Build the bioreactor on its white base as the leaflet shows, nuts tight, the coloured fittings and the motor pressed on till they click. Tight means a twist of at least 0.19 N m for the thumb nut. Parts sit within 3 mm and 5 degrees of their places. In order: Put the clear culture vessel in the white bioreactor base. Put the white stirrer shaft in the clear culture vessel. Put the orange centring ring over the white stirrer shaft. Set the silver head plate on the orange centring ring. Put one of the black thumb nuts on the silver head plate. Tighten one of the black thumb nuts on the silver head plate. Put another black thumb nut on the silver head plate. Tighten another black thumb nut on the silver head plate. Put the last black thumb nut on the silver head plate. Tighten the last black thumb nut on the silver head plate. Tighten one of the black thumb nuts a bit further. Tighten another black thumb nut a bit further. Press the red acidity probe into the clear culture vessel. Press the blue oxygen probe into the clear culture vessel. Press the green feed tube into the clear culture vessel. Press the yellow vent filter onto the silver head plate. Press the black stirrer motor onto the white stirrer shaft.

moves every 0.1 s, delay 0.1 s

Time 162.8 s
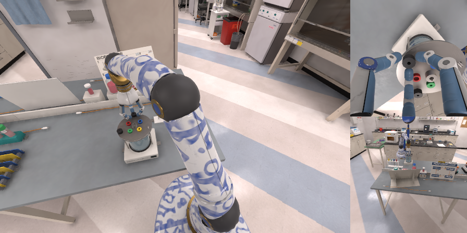C548 R450620366500600500541500409028t500478646i519511647m481512646e501544305 E488548

R500500500500509500500t500505500m503497500
R500500500500529500500t500505500i498499500m505497500
R500500500500548500500t500499500i499500499m505497500
R499500499500557500500t500504498i491496496m506496497
R500500500500559500500t500510495i484493492m511493493
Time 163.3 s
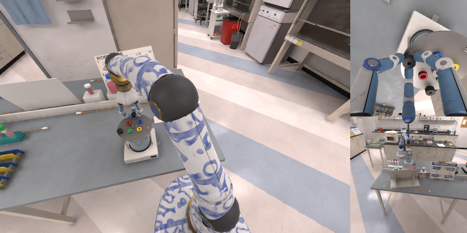C548 R450620366500600500490500400022t500481647i518509647m485510647e499545303 E488548

R500500500500559499500t500514493i481491490m513490490
R500499500500559499500i483491491m513490492e490501493
R500499500500560500500
R500499500500559500500m512490492
R500499500500559499500
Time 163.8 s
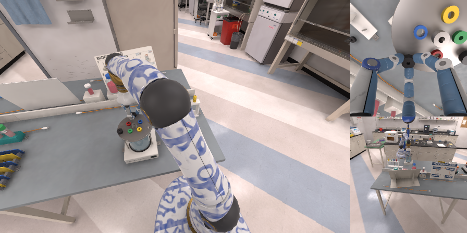C548 R450620366500600500403499475018t500482646i515509646m486509646e495545300 E488548

R500499500500559499500
R500499499500559500500e491502492
R500499499501559500500
R500499499501559499500i486490492
R500499499500559500500
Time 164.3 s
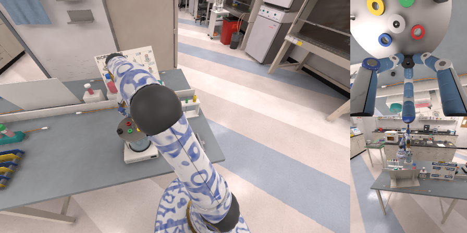C548 R450620366500600500435500576018t500482646i514509646m485508646e491546297 E488548

R500499499500559500500
R500499499500559500500
R499499499500559500500e488505493
R499499499500559500500
R499499499500559499500i487489492
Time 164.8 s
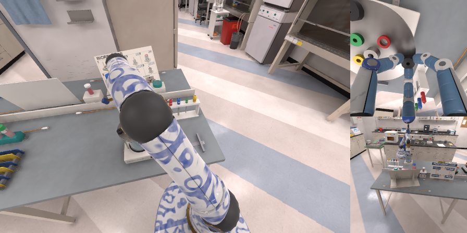C548 R450620366500600500540500592018t500482646i514509646m485509646e485548294 E488548

R499499499500559499500
R499499500501559500500e487507493
R499499500501559500500
R498499500500559500500
R498499500500559500500
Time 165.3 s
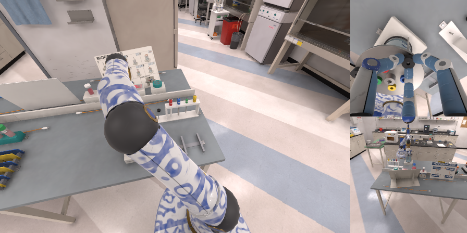C548 R450620366500600500600500505018t500483646i514509646m486509646e479552291 E488548

R499499500500559500500i487488491m514488491e485511494
R499499500500559500500
R499499501500559499500
R499499501500555499500
R499499501501535500500
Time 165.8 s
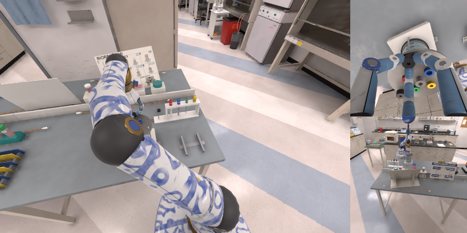C548 R450621366500600500551499414018t500483646i515509646m486509646e472558288 E488548

Ri486488491m512488492
R500499501500502500500
hold
hold
R500486501t500510496i489491494m509491495
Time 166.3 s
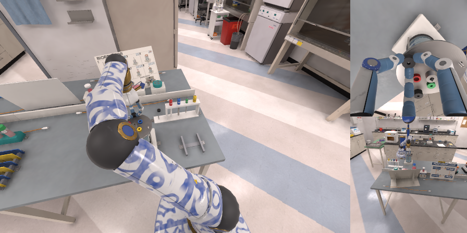C548 R450621366500600500541500409018t500483646i516508646m487509646e471559288 E488548

R500474503500497500500t500503498i496497498m503497498
R504471511500487500500t500499500i500500499m500500499
R509481521500475500500t500490503i509507503m491507503
R512492529499465500500t500486502i513509502m486508502
R514499532499459500500t500488501i511507501m487507502e510507532
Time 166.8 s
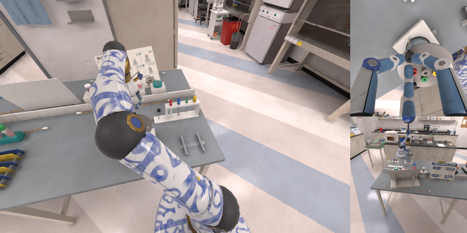C548 R453610374501600500568499427026t500478646i519510647m483511646e476557297 E488548

R515506534500457501500e509509532
R514510533500456501500
R514512531500457501500
R513513530501457501500
R512516529501457501500
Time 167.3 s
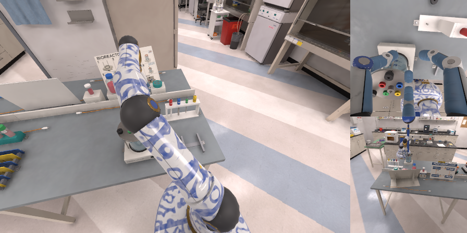C548 R460615390501600499600499492043t500470647i526515647m474515647e482563314 E488548

R512518529500457501500
R513518529500457501500
R513518529501457501500
R512518528501457501500
R511519527500457501500
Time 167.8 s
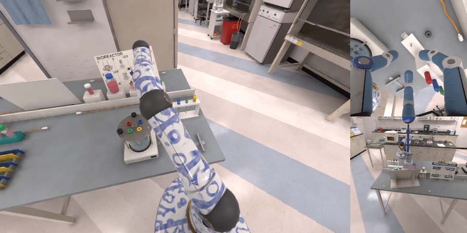C548 R466624405500600500574500567043t500470647i526515647m474515647e489573330 E488548

R510522524500457501500
R509525521501459501500
R508530519501469500500
R507537517501480500500
R505545512501490501500
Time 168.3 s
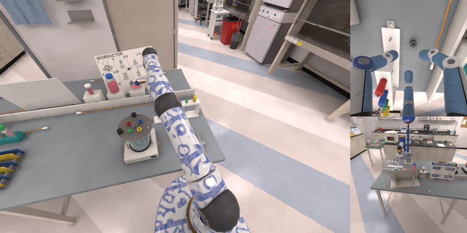C548 R471641418500600500511500599043t500470647i526515647m474515647e496587341 E488548

R503547506500497500500e492516502
R501541502
R500531502
R500516500
hold
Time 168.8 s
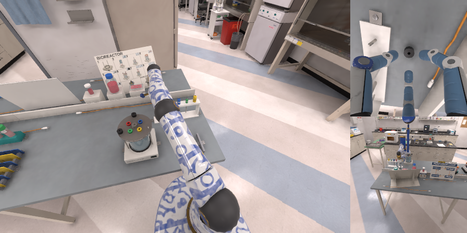C548 R472659420500600500508500600043t500470647i526515647m474515647e493593342 E488548

hold
hold
hold
R500507500500501500500t500503500i498499500m502498500
R500515501t500504499i495497498m505497498
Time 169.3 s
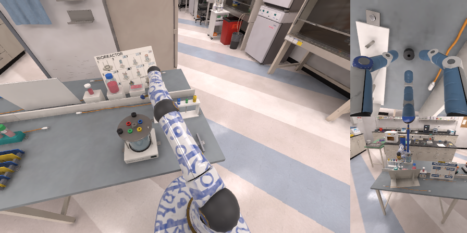C548 R472662420500600500509500600041t500472647i525514647m475514647e493593342 E488548

R500517501t500502500i498499500m502499500
R500514500
R500509499
hold
hold
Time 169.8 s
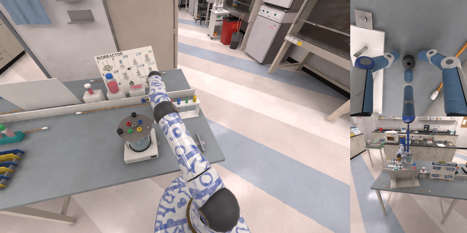C548 R472667420500600500509500600038t500473647i524514647m476514647e492595342 E488548

hold
Rt500503500i497499500m503498500
Rt500509500i493496500m508496500
Rt500512500i489494500m511494500
Rt500506500i494497500m506497500
Rt500505498i494496497m507496497
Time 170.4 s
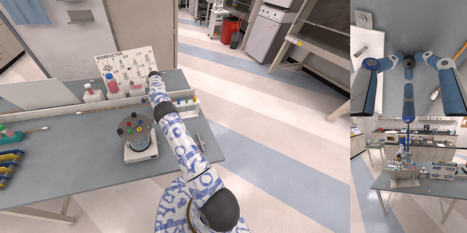C548 R472667420500600500509500600021t500482647i517510647m484510648e492595342 E488548

Rt500508495i489493493m512493493
Rt500513493i484490490m517490490
Ri484491491m515491491
hold
hold
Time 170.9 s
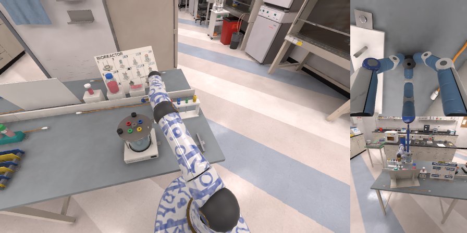C548 R472667420500600500509500600018t500483646i516509646m485509646e492595342 E488548

R500486500
R500471500
R500457500500500501500
R500450500501500501500
R500447497
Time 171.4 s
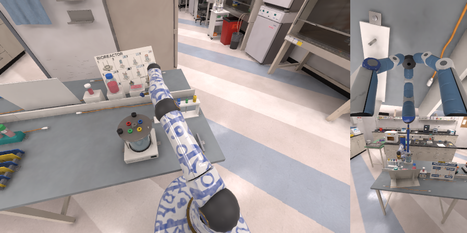C548 R472650420499600501509499600018t500483646i516509646m485509646e495590341 E488548

R500448493501498500500
R500457487500486500500
R499466481498473499500
R499475476498464499500
R499481473499458499500e490465472
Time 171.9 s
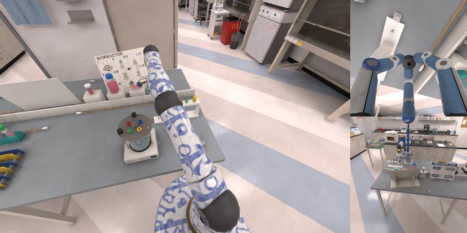C548 R472629413499600501475499597018t500483646i516509646m485509646e495575334 E488548

R499482469499456500500e492464469
R499483468499455500500
R500485468500455500500
R499485468500456499500
R499484467500456499500
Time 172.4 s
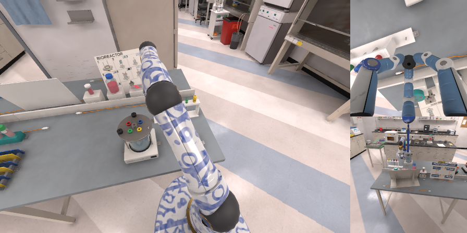C548 R471620396499600500411499546018t500483646i516509646m486508646e494556317 E488548

R499485468500456500500
R499485469500455500500
R499486469499455499500
R499487469499456499500
R499489468500456500500e513484477
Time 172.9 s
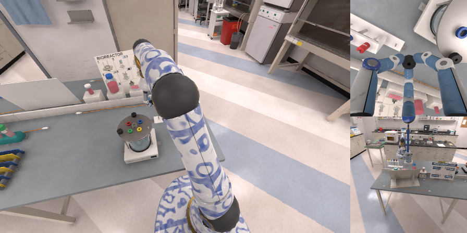C548 R471612377499600500410500457018t500483646i516509646m486508646e503543304 E488548

R499492465500456500500
R498495462500455500500
R499497463500455500500
R499499465500456499500
R499500468499456499500
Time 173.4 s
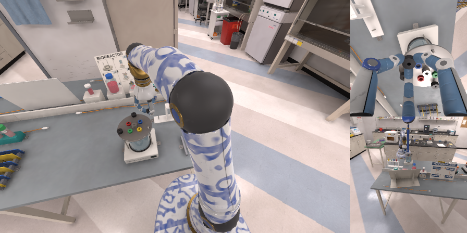C548 R470610359499600501465501407018t500483646i516509646m486508646e513535290 E488548

R499500471499459500500
R500502478500471500500
R500504484500483500500
R499503491499492500500
hold
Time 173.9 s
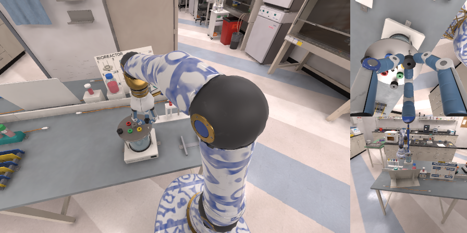C548 R470612348499600501512501401018t500483646i516509646m486508646e518533284 E488548

hold
hold
R501501500500497500500
R501503500500492500500
R500504500500488500500
R500505500500487500500
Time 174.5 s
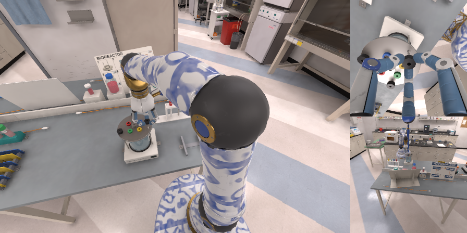C548 R470613348499600500520501402018t500483646i516509646m486508646e518533284 E488548

R500504500500487500500
R500504500501488500500
R500507500501493499500
R501509499500497499500
R500506500500499500500
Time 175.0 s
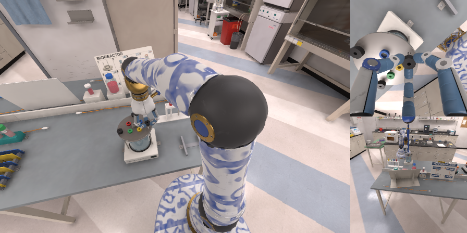C548 R470616348500600501538501408018t500483646i516509646m486508646e517533285 E488548

hold
hold
R501500500
R501502501
R500503501
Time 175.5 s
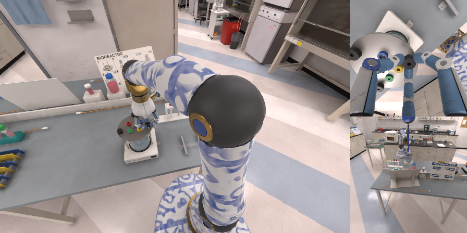C548 R470617348500600501539501408018t500483646i516509646m486508646e517533285 E488548

R500503501
R500504500m513491492
R500505500
R500499500
R500499500
